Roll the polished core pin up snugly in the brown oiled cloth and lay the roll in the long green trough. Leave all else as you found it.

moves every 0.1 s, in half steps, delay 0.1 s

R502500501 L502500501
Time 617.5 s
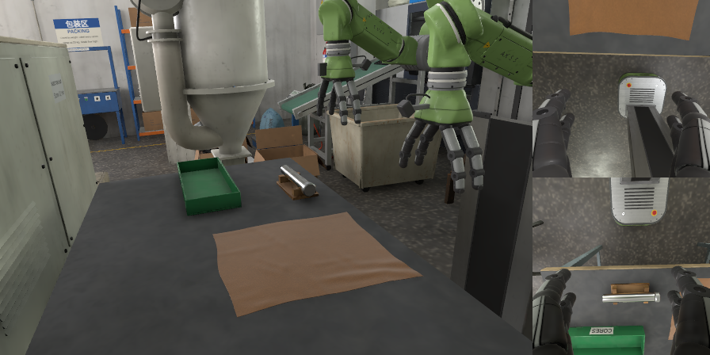C519 R543540493500600500528500404126t518426647i518574647m482574647r482426647e607505525 L574553411500600500472500596126t518574647i518426647m482426647r482574647e645510433

B501503500
B505512499
R501498498 B511524498
B516536498
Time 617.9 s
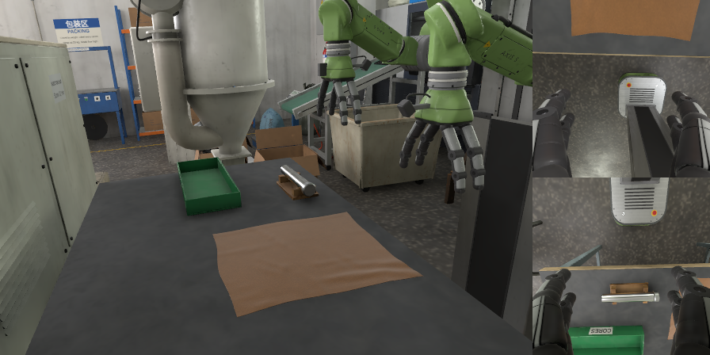C519 R543540492500600499528499404126t518426647i518574647m482574647r482426647e607505523 L574553409500600499472501596126t518574647i518426647m482426647r482574647e645510431

B520545498
B524553497
B527559496
B528562496
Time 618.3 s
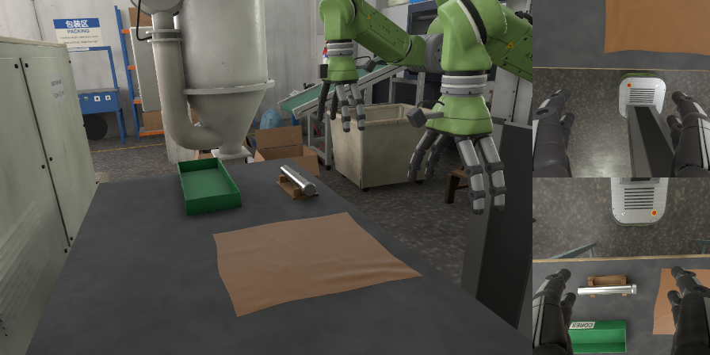C519 R540539470500600500527500404126t518426647i518574647m482574647r482426647e605505505 L570553387500600500473500596126t518574647i518426647m482426647r482574647e642510413

L499498502 B527561497
B526558497
B524553497
B520546497
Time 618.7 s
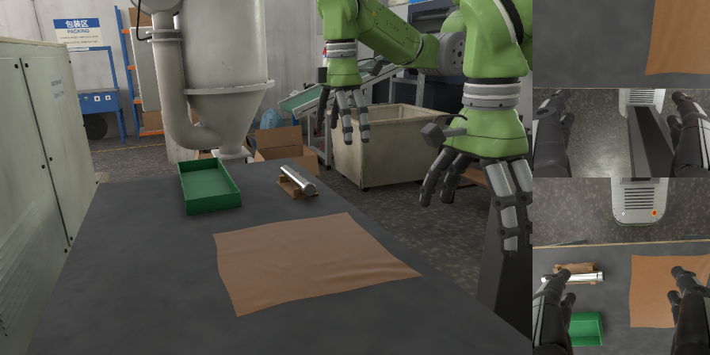C519 R536540446500600500526500404126t518426647i518574647m482574647r482426647e601505478 L566553364500600500474500596126t518574647i518426647m482426647r482574647e637510385

B516536498
B511525498
B506513499
hold
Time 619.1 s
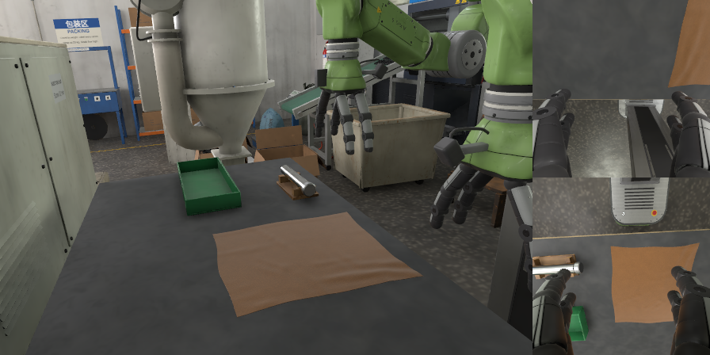C519 R533540429500600501526500403126t518426647i518574647m482574647r482426647e599505461 L562553345500600501474499597126t518574647i518426647m482426647r482574647e634510368

hold
hold
hold
hold
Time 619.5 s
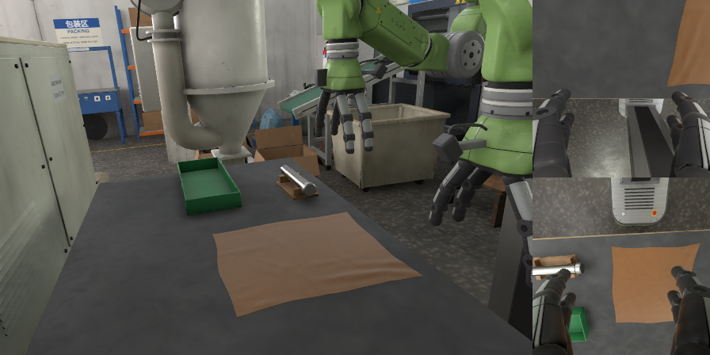C519 R534540431500600500526500403126t518426647i518574647m482574647r482426647e599505460 L563553347500600500474500597126t518574647i518426647m482426647r482574647e634510367

R499500494 Lt500499500i500501500m500501500r500499500
R494504498500496500500t500506500i500494500m500494500r500506500 L498500499500496500500t500494500i500506500m500506500r500494500
R486510504500490500500t500512500i500489500m500489500r500511500 L498498506500490500500t500488500i500512500m500512500r500488500
R477518510500482500500t500511500i500489500m500489500r500511500 L496496515500482500500t500489500i500512500m500511500r500489500
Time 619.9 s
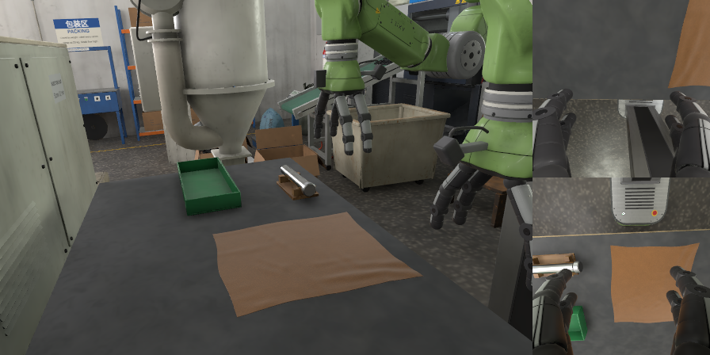C519 R532540429500600500528500404124t518430647i518570647m482570647r482430647e598505459 L562553346500600500472500596123t518570647i518430647m482430647r482570647e634510367

R466524511500474500500t500509499i500489499m500489499r500511499 L494496518500474500500t500491500i500511500m500511500r500489500
R454522512500466500500t500506500i500489500m500489500r500511500 L489496520500468500500t500494500i500511500m500511500r500489500
R447516512500462500500t500505500i500489500m500489500r500511500 L488498518500464500500t500495500i500511500m500511500r500489500
R444504512499460502500t500505500i500488500m500488500r500512500 L487498520500462500500t500495500i500511500m500511500r500489500
